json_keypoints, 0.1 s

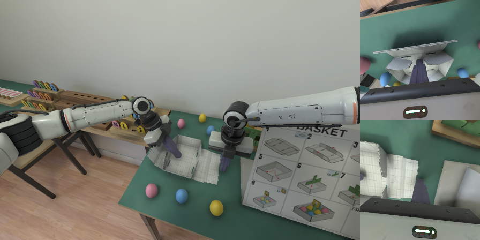R 469 -96 16, 0 -5 -100, -13 -99 5, 0. L 494 91 19, -6 -51 -86, 99 -12 1, 0. Base. Camera 150 16 506, 75 14 -64, 19 -98 0
{"right": {"points": [469.4, -90.2, 135.8, 470.3, -86.5, 15.4, 467.7, -106.3, 16.5]}, "left": {"points": [500.7, 152.9, 121.6, 503.8, 90.1, 18.9, 483.9, 92.4, 18.8]}, "base": [0.0, 0.0, 0.000]}

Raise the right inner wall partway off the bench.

{"right": {"points": [472.9, -80.5, 128.8, 473.5, -76.7, 8.4, 471.0, -96.5, 9.5]}, "left": {"points": [500.7, 151.4, 101.8, 503.3, 90.5, -2.0, 483.5, 92.9, -2.0]}}
